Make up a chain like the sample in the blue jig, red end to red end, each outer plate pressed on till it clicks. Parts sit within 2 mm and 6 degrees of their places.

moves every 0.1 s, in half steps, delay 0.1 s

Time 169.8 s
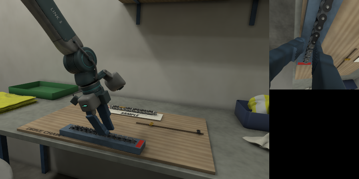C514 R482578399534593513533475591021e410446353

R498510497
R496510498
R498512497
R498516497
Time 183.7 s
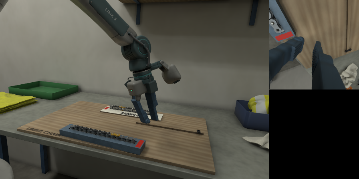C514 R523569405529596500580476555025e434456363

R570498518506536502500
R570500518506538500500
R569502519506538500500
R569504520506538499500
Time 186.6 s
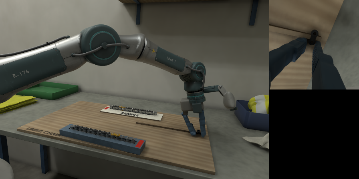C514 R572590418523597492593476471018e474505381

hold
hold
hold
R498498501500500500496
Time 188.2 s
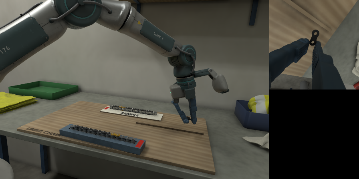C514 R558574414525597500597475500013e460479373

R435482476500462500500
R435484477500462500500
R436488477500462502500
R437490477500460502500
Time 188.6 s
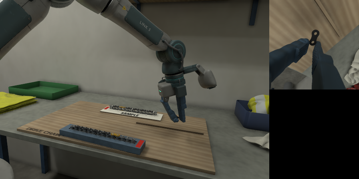C514 R545571409525597507593475526013e451468367

R438494477500460502500
R436494477500462500500
R436496476500462500500
R436496476499462502500
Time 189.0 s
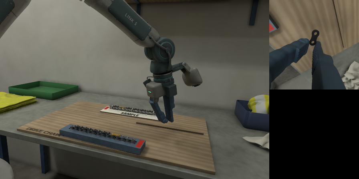C514 R533570405522597513582475551013e442460362

R436500475501462503500
R436502477501462503500
R437506477500462500500
R438506477500460500500
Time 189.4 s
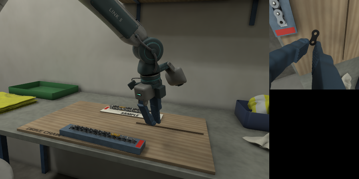C514 R521570400518597518566475571013e435455357

R436512476500460500500
R438518477500462503500
R446528481500468503500
R457534485501474502500
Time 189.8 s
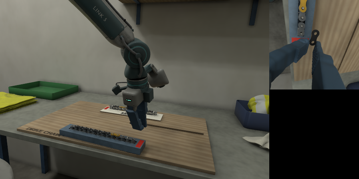C514 R508573396513597522544475586013e429452354

R473532490500484500500
R488524495
hold
R499502498
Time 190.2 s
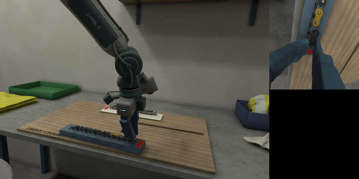C514 R503579394509597523533475591013e430452353

hold
hold
R497498499
hold
hold
R497498499
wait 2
R498502501506500499500
R498508501511500499500
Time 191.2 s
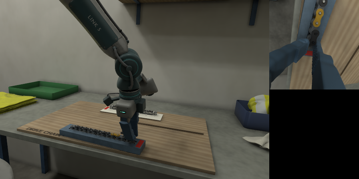C514 R502580394509597523534475591013e431452354

R499510498
R499508498504498500500
R497504499
R497502499500500500510
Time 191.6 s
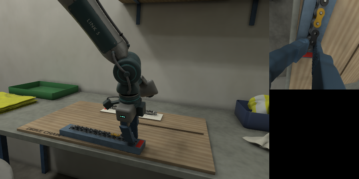C514 R503582394509596528533470590013e432453353

R497502499500502500507
R498502501500500500500
hold
hold
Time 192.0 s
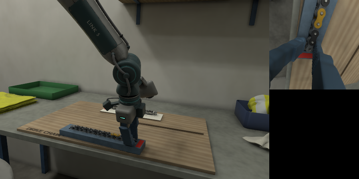C514 R503583394509595528533470589021e433453353

R497492499
R497488499
hold
R499494498
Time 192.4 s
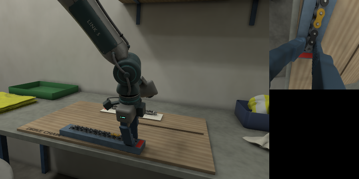C514 R502582395509595528533470590021e432453353

hold
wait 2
R497490499499500498500
R496480497497502495500
R493474495492506484500
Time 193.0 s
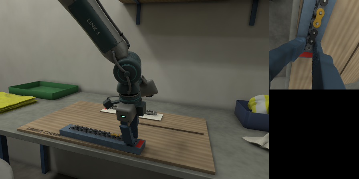C514 R503581395509596528533470590021e432453353

R491476491486508476500
R486486489483510471500
R484496488482510471500
R486504492488506479500
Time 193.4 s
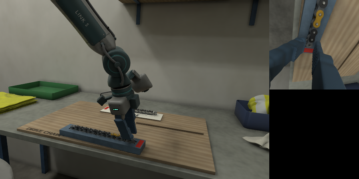C514 R501577393524595519533473590021e423449353

R491508496496502489500
R495512496
R498512497
R498510497
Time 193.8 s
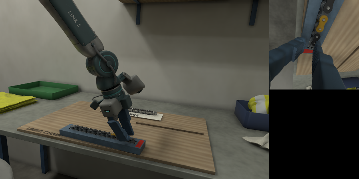C514 R499579392534593514533475591021e420448354

R498512497
R498516497
R498518497
hold
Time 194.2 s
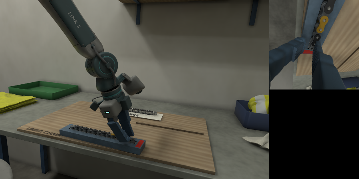C514 R499580392534593514533474591021e421449354

hold
R498504497
R498490497497502502500
R495466496495502508500
R495436496493502516524
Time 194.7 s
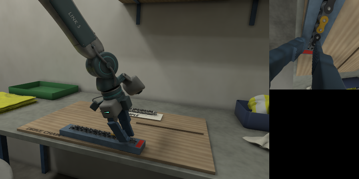C514 R499580392533593514534475591021e421449354

R492412495491502524500
R494402497487502530540
R492402498488504532540
R492406497490504532540
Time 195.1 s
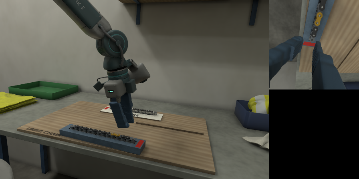C514 R499565392520598507538486591037e416447351

R491420495491502527530
R494436496493500519500
R495454498496500511500
R497468499
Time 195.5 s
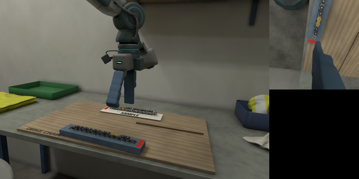C514 R498549391502600500541499591090e417447351

R497484499
hold
hold
R497496499
hold
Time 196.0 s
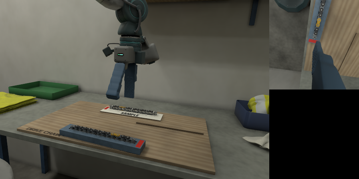C514 R498545392500600500541500591090e417447351

hold
hold
hold
hold
